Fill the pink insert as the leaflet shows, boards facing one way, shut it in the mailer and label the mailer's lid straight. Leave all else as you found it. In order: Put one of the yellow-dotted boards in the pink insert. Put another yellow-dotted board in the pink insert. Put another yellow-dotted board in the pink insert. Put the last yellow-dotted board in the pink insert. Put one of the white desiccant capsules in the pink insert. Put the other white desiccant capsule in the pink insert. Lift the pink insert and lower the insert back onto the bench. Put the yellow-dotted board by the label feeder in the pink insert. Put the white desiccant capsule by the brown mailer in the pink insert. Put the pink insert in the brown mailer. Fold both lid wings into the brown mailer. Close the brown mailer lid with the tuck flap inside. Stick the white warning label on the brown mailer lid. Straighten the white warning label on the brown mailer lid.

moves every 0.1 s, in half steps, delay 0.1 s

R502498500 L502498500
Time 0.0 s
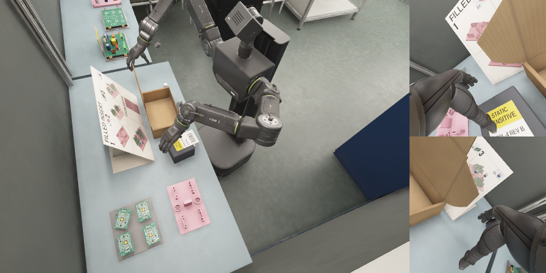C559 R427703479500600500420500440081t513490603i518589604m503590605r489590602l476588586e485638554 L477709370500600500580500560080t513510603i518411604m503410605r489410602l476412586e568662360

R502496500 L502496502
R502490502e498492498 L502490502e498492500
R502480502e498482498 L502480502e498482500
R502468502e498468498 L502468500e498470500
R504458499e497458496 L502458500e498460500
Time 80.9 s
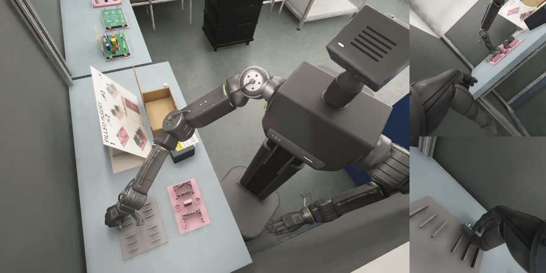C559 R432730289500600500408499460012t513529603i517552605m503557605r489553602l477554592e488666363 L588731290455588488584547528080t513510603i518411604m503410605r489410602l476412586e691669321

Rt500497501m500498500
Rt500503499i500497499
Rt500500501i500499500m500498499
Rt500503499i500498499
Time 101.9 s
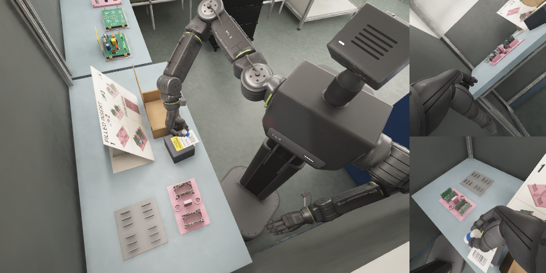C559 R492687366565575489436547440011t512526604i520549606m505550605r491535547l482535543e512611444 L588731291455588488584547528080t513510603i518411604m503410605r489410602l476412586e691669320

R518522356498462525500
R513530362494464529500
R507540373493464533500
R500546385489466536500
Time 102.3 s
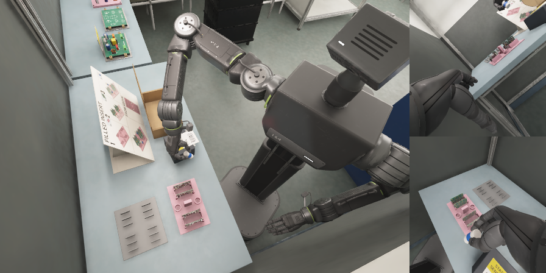C559 R495691341555583504446539426011t512526604i520549606m505550605r491535547l482535543e489621425 L588731290455588488584547528080t513510603i518411604m503410605r489410602l476412586e691669321

R494552400488468538500
R490556410486470541500
R487560419486472541500
R486562425486472541500
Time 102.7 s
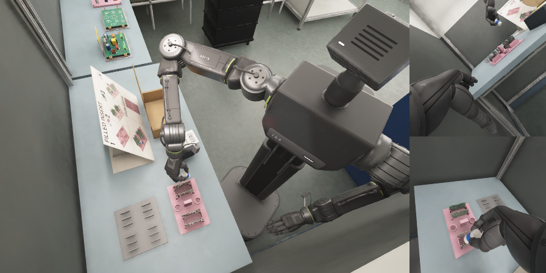C559 R493700324536593507454524415011t512526604i520549606m505550605r491535547l482535543e480630410 L588731290455588488584547528080t513510603i518411604m503410605r489410602l476412586e691669321

R485562427486472541500
R483564430486472543500
R484570434486474541500
R487578441487476534500e494552438
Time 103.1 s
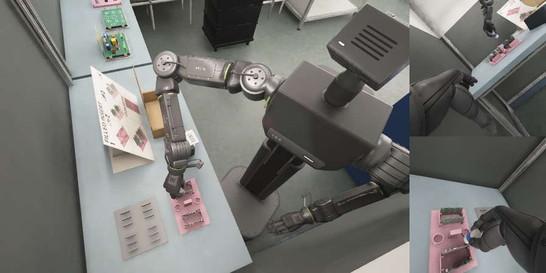C559 R491709313517598505463511408011t512526604i520549606m505550605r491535547l482535543e478636402 L588731290455588488584547528080t513510603i518411604m503410605r489410602l476412586e691669320

R490584459490484526500
R495580479494490515500
R497558494
R500532502
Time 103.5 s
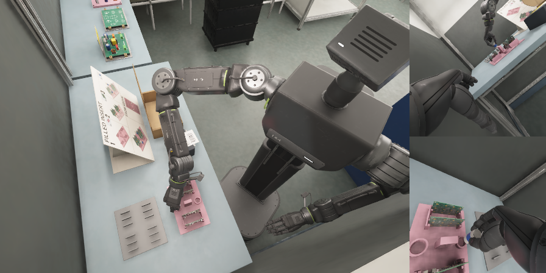C559 R488722305501600500472500404011t512526604i520549606m505550605r491535547l482535543e477645393 L588731290455588488584547528080t513510603i518411604m503410605r489410602l476412586e691669321

hold
hold
hold
hold
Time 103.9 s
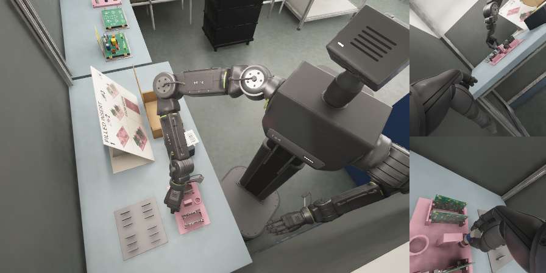C559 R488726305500600500472500404011t512526604i520549606m505550605r491535547l482535543e478647392 L588731290455588488584547528080t513510603i518411604m503410605r489410602l476412586e691669321

hold
hold
R501500504
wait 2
R502498502
hold
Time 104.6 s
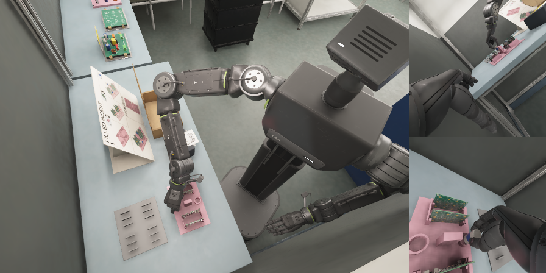C559 R488726306500600500472500404011t512526604i520549606m505550605r491535547l482535543e478647392 L588731290455588488584547528080t513510603i518411604m503410605r489410602l476412586e691669321

hold
R502504500498500498500
R502510502
R502516502498500498500
R502518502498500498500
R500522502
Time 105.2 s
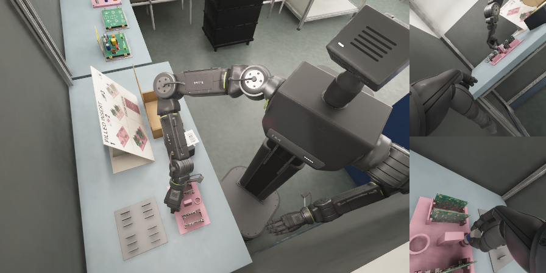C559 R488728306501600499472499404011t512526604i520549606m505550605r491535547l482535543e479648392 L588731290455588488584547528080t513510603i518411604m503410605r489410602l476412586e691669321

R500522500
R500516500
hold
R502502502
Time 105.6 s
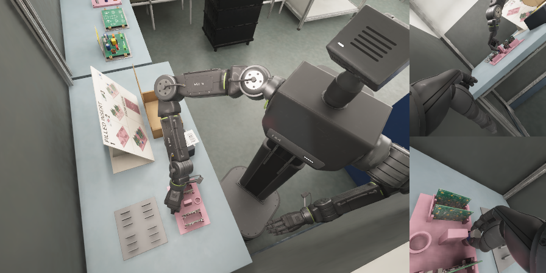C559 R488731305501600498472499404011t512526604i520549606m505550605r491535547l482535543e479649392 L588731290455588488584547528080t513510603i518411604m503410605r489410602l476412586e691669321

hold
Rt503512497i498491497r500501499l500501499
hold
Rt501506499i499496499m500498499
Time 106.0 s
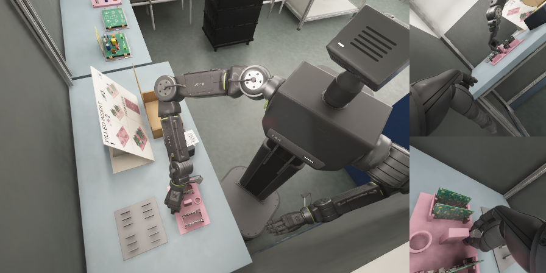C559 R488732306501600498472499404011t513525604i520549606m505550605r491536547l482535543e479650392 L588731290455588488584547528080t513510603i518411604m503410605r489410602l476412586e691669321

Rt499500500i501500500m500501500r500499501l500499501
Rt499499500i500501500r500499501l500499501
Rt500499500i500502500m500502500
Rt500498500i499502500m500502500
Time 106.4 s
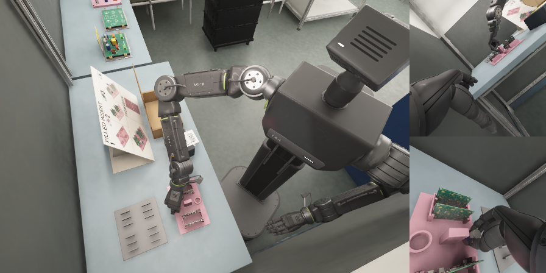C559 R488732306501600498472499404015t512523605i520550606m505551605r491535548l481535543e479650392 L588731290455588488584547528080t513510603i518411604m503410605r489410602l476412586e691669321

Rt500498500i500503500m500503500
Rt500495499i500508499m500506500r500500501l501499502
Rt500497499i500507499r500499505l501499503
Rt500499499
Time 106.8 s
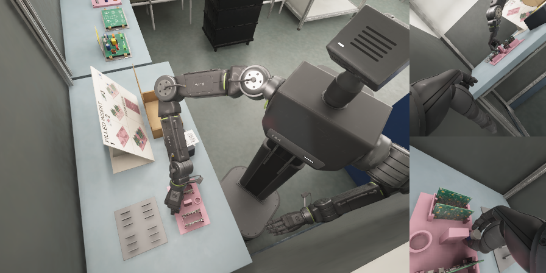C559 R488732306501600498472499404022t512521604i520555606m505556605r491535548l482534544e479650392 L588731290455588488584547528080t513510603i518411604m503410605r489410602l476412586e691669321

Rl500499505
R502482500t500501500
R500450500r500500502
R496422515496502503500i500499500
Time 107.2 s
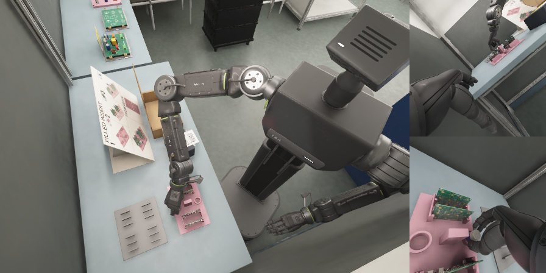C559 R488730305501600498472499404025t512520604i520559605m505558605r491534553l482533549e479649392 L588731290455588488584547528080t513510603i518411604m503410605r489410602l476412586e691669321

R488408540491508505500r500500502l501500501
R480406568483512507500r500500502
R474412591475516510500
R470416604471518511500
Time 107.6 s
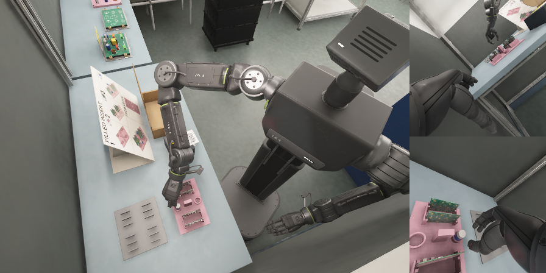C559 R485714314497599490467490406025t512521604i520558605m505558605r492534555l482533550e480639406 L588731290455588489584547528080t513510603i518411604m503410605r489410602l476412586e691669320

R467420610469520511500
R462420609473518510500
R456422606477514510500
R447426601485510506500e566400583
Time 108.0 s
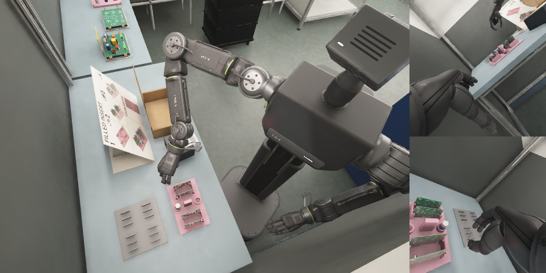C559 R479703329490597477459475412025t512521604i520558605m505558605r492534555l482533550e486628420 L588731291455588488584547528080t513510603i518411604m503410605r489410602l476412586e691669320

R438430597492508503500e570414572
R425434593500504498500
R417438588507502495500
R408440583513498494500
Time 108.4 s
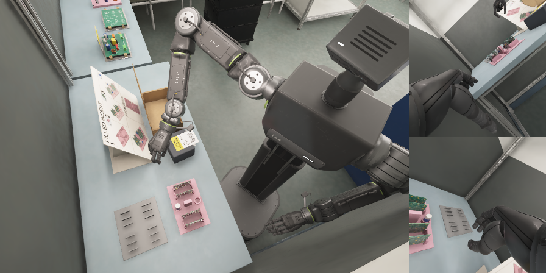C559 R469691344487595473456470415025t512521604i520558605m505558605r492534555l482533550e496613432 L588731291455588488584547528080t513510603i518411604m503410605r489410602l476412586e691669321

R401442576519494493500
R395444569523490490500
R392444563527490490500
R392446561528488487500e474432435
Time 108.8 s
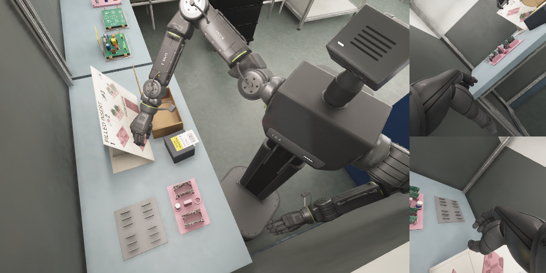C559 R452682358493598483458481411025t512521604i520558605m505558605r492534555l482533550e500598431 L588731291455588488584547528080t513510603i518411604m503410605r489410602l476412586e691669321

R392448561528488487500e470454438
R411458552525490490500e472476452
R444472533e481490471
hold
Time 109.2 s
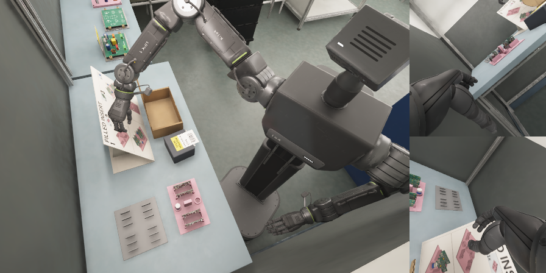C559 R436675367500600497463498407025t512521604i520558605m505558605r492534555l482533550e495589421 L588731290455588488584547528080t513510603i518411604m503410605r489410602l476412586e691669321

hold
hold
hold
hold
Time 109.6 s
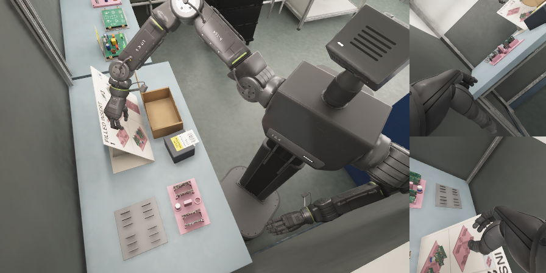C559 R434674368500600499464499407025t512521604i520558605m505558605r492534555l482533550e494589420 L588731290455588488584547528080t513510603i518411604m503410605r489410602l476412586e691669321

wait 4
B499498500
B495491500
B490481500
B484470500
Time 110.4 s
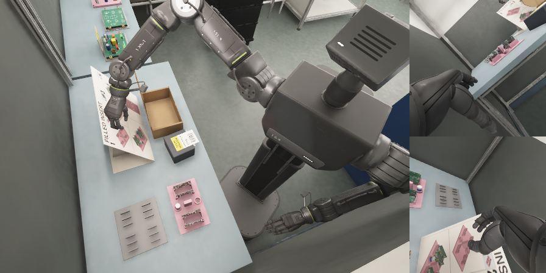C559 R434674369500600500464500407025t512521604i520558605m505558605r492534555l482533550e494589421 L588731291455588489584547528080t513510603i518411604m503410605r489410602l476412586e690669322

B479461501
B475453501
R499502506 B472447501
B470442500
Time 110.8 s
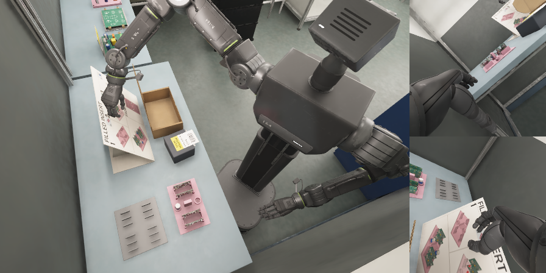C559 R427674385500600499464499407025t512521604i520558605m505558605r492534555l482533550e487589437 L581731308455588488584547529080t513510603i518411604m503410605r489410602l476412586e684669338

B468440500
B468439501
B468440501
B470443501
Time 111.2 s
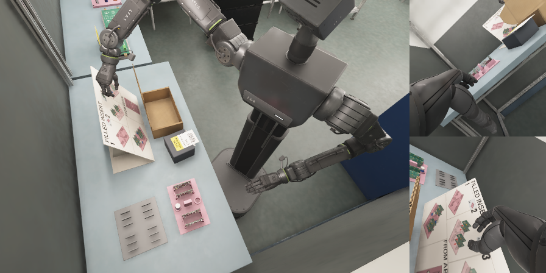C559 R416674411500600499464499407025t512521604i520558605m505558605r492534555l482533550e476589462 L570731333455588488584547529080t513510603i518411604m503410605r489410602l476412586e673669364

B472448500
B476454500
B480462500
B485471501
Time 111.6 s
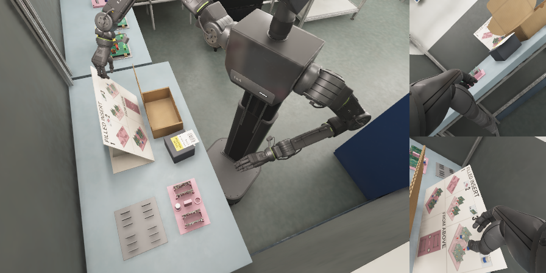C559 R406674434500600499464499407025t512521604i520558605m505558605r492534555l482533550e466588485 L560730357455588488584547529080t513510603i518411604m503410605r489410602l476412586e663669387

R503498493502500500500 B490481501
B495491500
hold
hold
